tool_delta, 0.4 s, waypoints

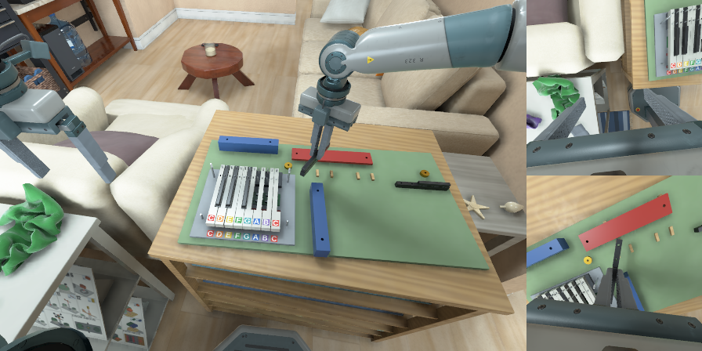R 149 463 466, 0 100 -1, 80 0 -60, 10. L -366 351 298, 0 100 0, 100 0 -9, 128. Base. Camera 587, 0 77 64, 100 0 0

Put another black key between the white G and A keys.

R366411512499498442490 L500500500500500500500 B500500500
